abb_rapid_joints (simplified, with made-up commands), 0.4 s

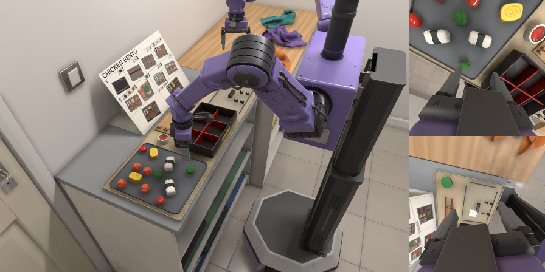R joints 159 39 25 109 110 84 -103, 464 -259 217, 0 1 -100, -93 -37 -1, 94. L joints 158 27 2 120 -27 -50 59, 430 302 95, 0 -1 -100, 41 -91 1, 68. Torso joints 740. Base. Camera 34 916 850, 34 -64 -69, -90 -43 -4
T_ROB_R: MoveAbsJ [158.6,38.9,24.8,109.2,109.6,84.3,-103.1], v10, fine, tool0;
T_ROB_R: g_MoveTo 94.0;
T_ROB_L: MoveAbsJ [157.7,27.5,2.0,120.4,-26.6,-49.8,59.1], v10, fine, tool0;
T_ROB_L: g_MoveTo 68.2;
Set_torso [739.9];
Set_base [0.0,0.0,0.0];

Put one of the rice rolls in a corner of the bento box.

T_ROB_L: MoveAbsJ [157.4,35.3,-11.0,112.3,-28.2,-49.8,54.8], v300, fine, tool0;
